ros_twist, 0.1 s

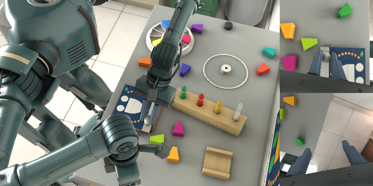R 382 -344 962, 4 2 -100, 53 -85 1, 72. L 353 -104 842, -8 -42 -90, -98 18 0, 19. Base. Camera 537 -687 1830, -19 55 -82, 94 33 -1

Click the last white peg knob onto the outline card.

right_twist: {linear: {x: 0.000, y: 0.000, z: 0.000}, angular: {x: 0.00, y: 0.00, z: 0.00}}
right_gripper: {position: 0.072}
left_twist: {linear: {x: 0.005, y: -0.003, z: -0.037}, angular: {x: 0.00, y: 0.00, z: 0.00}}
left_gripper: {position: 0.008}
cmd_vel: {linear: {x: 0.000, y: 0.000}, angular: {z: 0.00}}
